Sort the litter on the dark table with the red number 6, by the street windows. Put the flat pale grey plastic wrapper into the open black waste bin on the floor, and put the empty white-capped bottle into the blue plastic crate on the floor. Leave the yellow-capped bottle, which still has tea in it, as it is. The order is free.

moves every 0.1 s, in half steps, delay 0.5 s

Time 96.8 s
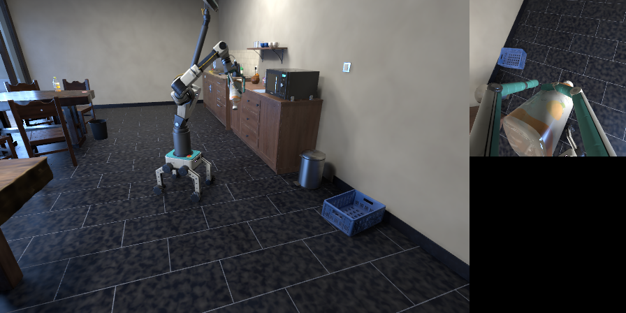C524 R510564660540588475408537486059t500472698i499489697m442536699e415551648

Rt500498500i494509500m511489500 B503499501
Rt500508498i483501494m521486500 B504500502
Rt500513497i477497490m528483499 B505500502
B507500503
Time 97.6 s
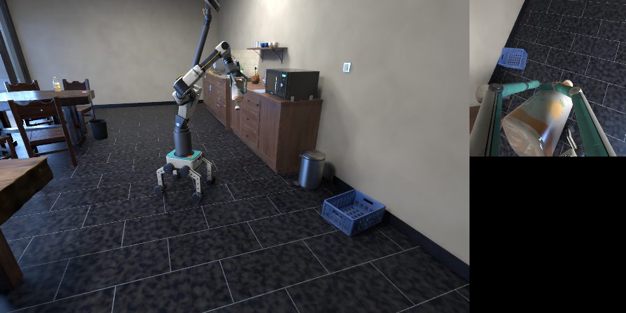C524 R514564660540588475408537485058t500475697i498486697m443535699e419551648

Rt500504499i487504496m516488500 B513499506
Rt500512497i479498491m526483500 B514499506
Rt500512497i478497490m528483499 B515499507
B515500507
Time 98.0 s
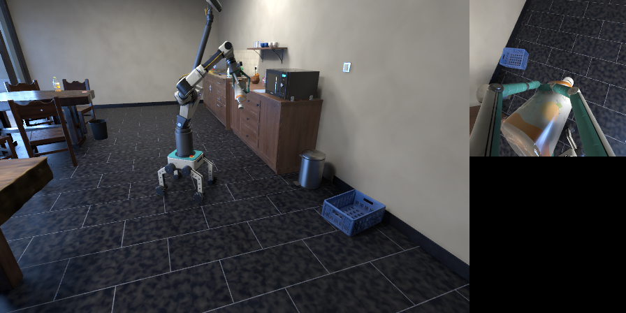C524 R519564660540588475408537484060t500472698i498486696m444536699e423551647

Rt500498500i492508499m514488500 B516500507
Rt500492502i498512503m506491501 B517499507
B518499508
Rt500498500i493509499m511490500 B518499508
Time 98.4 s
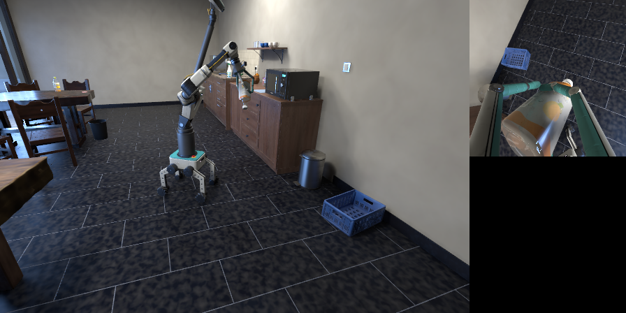C524 R526564661540588476409537483058t500476697i496485695m444535699e431551646

Rt500508498i483501493m521486500 B518499508
Rt500513497i477497490m528482499 B518499508
Ri479499491 B518499508
Rt500502500i486505496m521485500 B518499508
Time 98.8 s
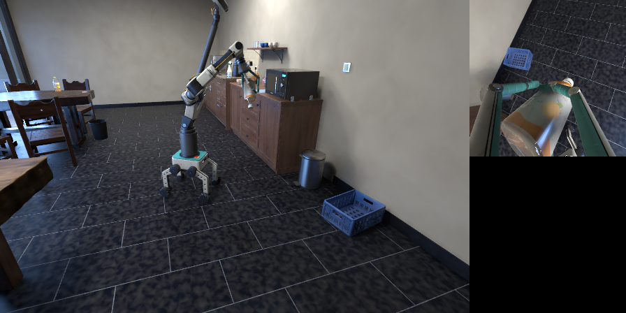C524 R536564662541588477409537481060t500471698i499488697m443536699e440551645

Rt500493501i497512502m508491500 B517499508
Rt500493501i499512502m506492500 B517500508
Rt500494501 B517500507
Rt500504499i488504496m516487500 B516499507
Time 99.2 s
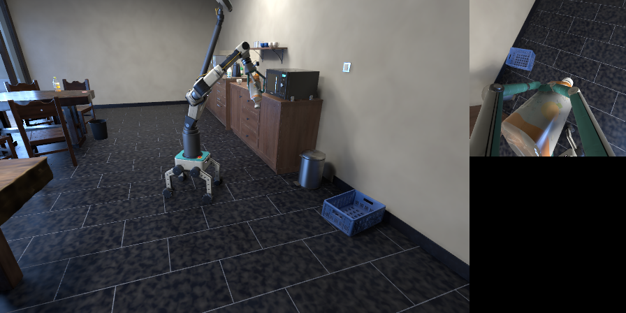C524 R546564663542588478410537479058t500476697i495484695m444536700e451551644

Rt500512497i479498491m526483499 B515499507
Rt500512497i478497490m528482499 B514499507
Ri480501493 B514500506
Rt500497501i491508499m514488500 B513500505
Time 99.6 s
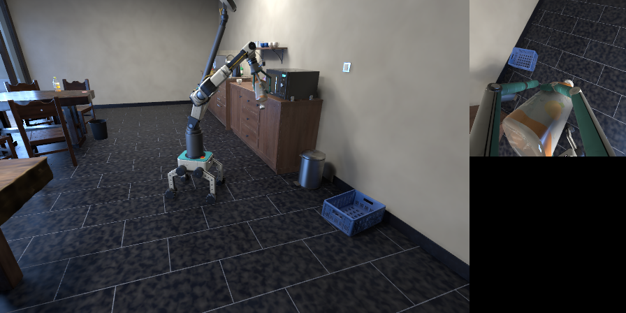C524 R555564664542588479410537476060t500470698i500490698m442536699e461551643

Rt500492503i498512503m506492501 B512499505
Rt500493502 B510499505
Rt500499501i493509500m511490501 B509499504
Rt500508498i483501493m521485500 B508500503
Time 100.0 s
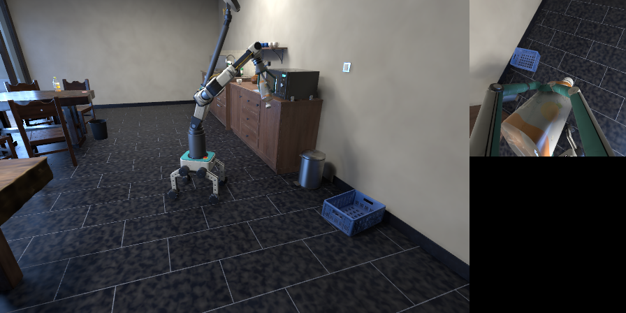C524 R564564666542588480411537475058t500477696i496484695m445536699e470551643

Rt500513497i478497490m528482499 B506500503
Rt500509497 B505500502
Rt500502499i486505496m521485500 B504500502
Rt500493501i497511502m507491500
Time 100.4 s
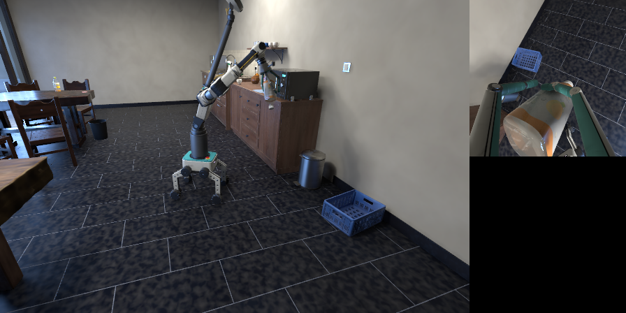C524 R570564667543588480411537473060t500469699i500490698m442536699e477551642

Rt500493501i498512502m506491500
Rt500495501m507491500
Rt500505499i486504495m518487500
Rt500513497i478497490m528482499
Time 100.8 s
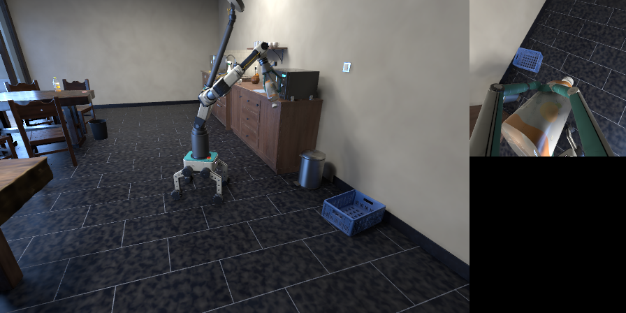C524 R574564667543588481411537473058t500476697i495484695m445537699e481551642

hold
Rt500505499i483502494m525483500
Rt500496502i494510501m511489501
Rt500492502i498512503m506492501
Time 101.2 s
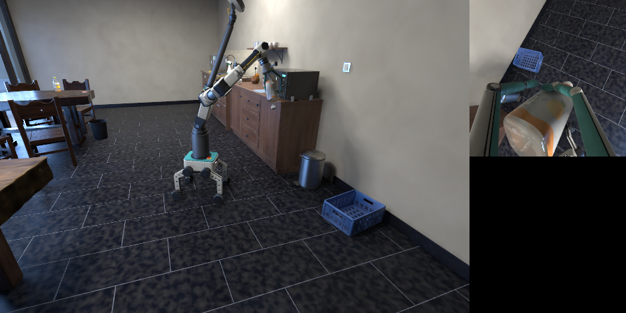C524 R574564668543588481411537473060t500470698i500490698m441535699e482551642

hold
Rt500500499i491507498m513489500
Rt500510498i481500492m523484500
Rt500513497i478497490m528482499
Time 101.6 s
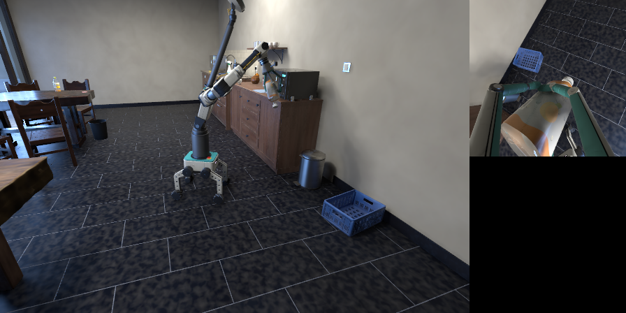C524 R574564668543588481411537473058t500476697i495484695m445536699e482551642

Rt500508498
Rt500504499i485504495m523483499
Rt500495501i495510501m510489500
Rt500492502i499512503m506491501
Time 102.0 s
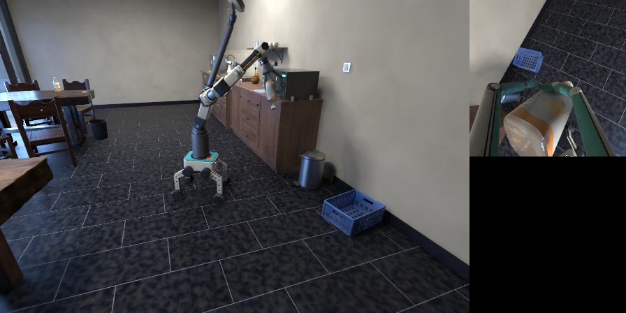C524 R574564668543588481411537473059t500471698i500489698m442535699e482551642

Ri498512502m506491500
Rt500499500i492508498m511490500
Rt500509498i482500493m522486500
Rt500513497i477497490m528482499
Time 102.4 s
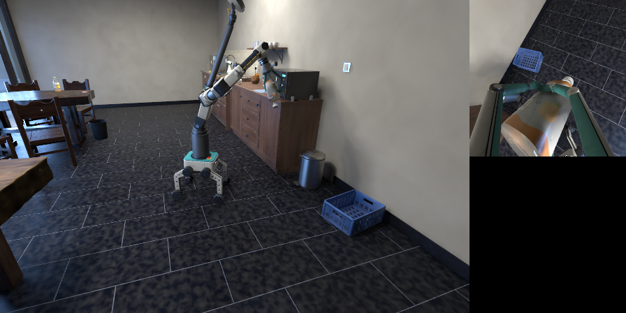C524 R574564668543588481411537473059t500476697i495484695m445537699e482551642

Ri479499491
Rt500505499i483503494m525483499
Rt500496501i494510500m512489500
Rt500492502i499512503m506492501
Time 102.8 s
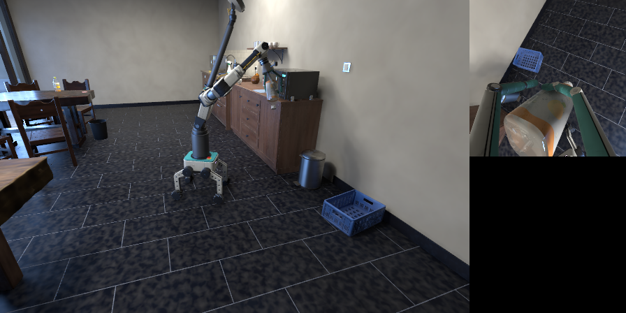C524 R574564668543588481411537473060t500470698i500490698m441535699e482551642

hold
Rt500501500i492507499m513489501
Rt500510497i481500492m523484499
Rt500513497i478497490m528482499
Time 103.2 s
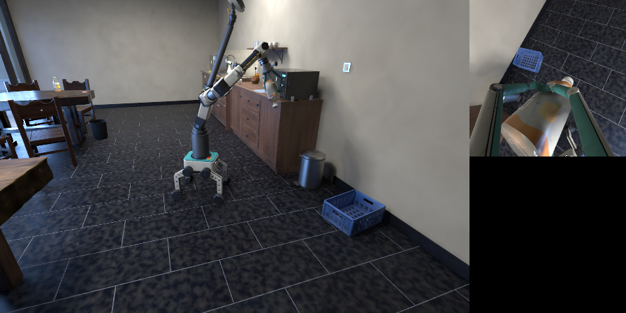C524 R574564668543588481411537473059t500476697i494484695m445537699e482551642

Rt500508498m527482499
Rt500501500i488506497m518486500
Rt500492501i498512502m506492500
hold
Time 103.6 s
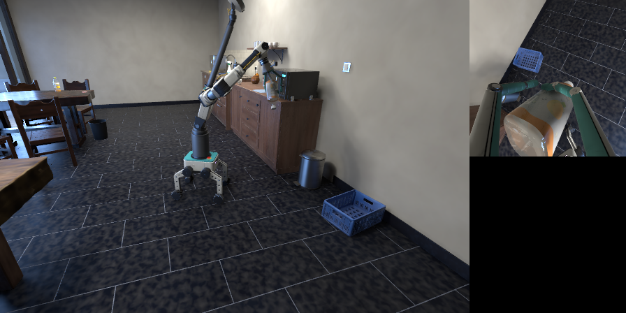C524 R574564668543588481411537473059t500472698i500489698m442536699e482551642

Rt500495501i496511501m508491500
Rt500506499i486502495m518486500
Rt500513497i478497490m528482499
hold
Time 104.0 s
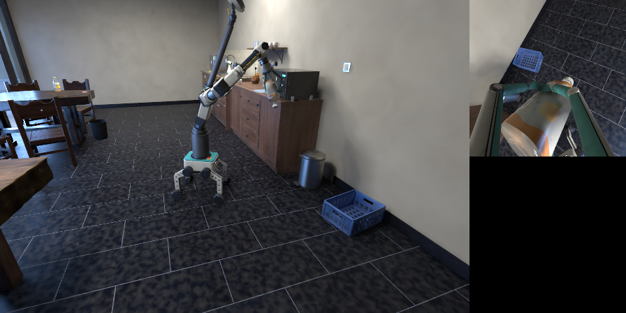C524 R574564668543588481411537473059t500475697i495484695m445537699e482551642

Rt500505499i482503494m525483500
Rt500496502i494509501m511489501
Rt500492502i498512503m506492501
Rt500494502i497511502m507491501
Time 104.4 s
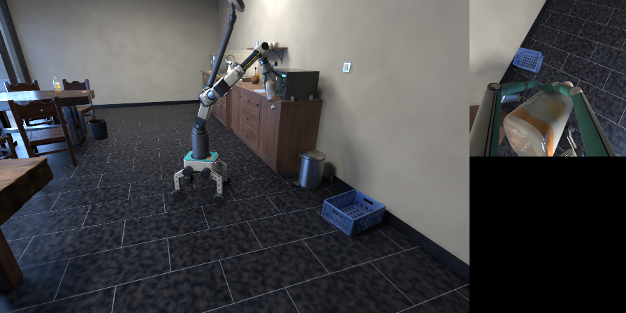C524 R574564668543588481411537473058t500474697i499488697m442535699e482551642

Rt500504499i487505496m518487500
Rt500513497i478498490m528482499
Ri478498490
Rt500506498m526482499
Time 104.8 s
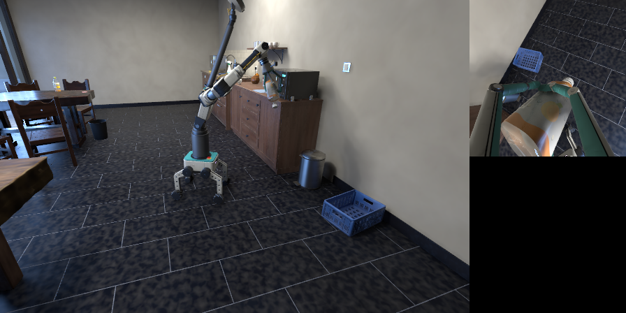C524 R574564668543588481411537473059t500474698i497485696m444536699e482551642

Rt500500499i489506497m517486500
Rt500492501i498512502m506492500
Rt500493502
Rt500497501i495510500m510490500
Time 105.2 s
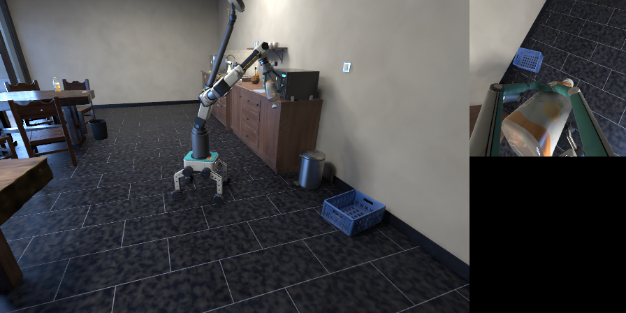C524 R574564668543588481411537473058t500477697i496485695m444536699e482551642

Rt500507498i484501494m520486500 B501499501
Rt500513497i478497490m528482499 B501498501
Rt500510498 B502497502
Rt500503500i485504496m522484500 B503496503
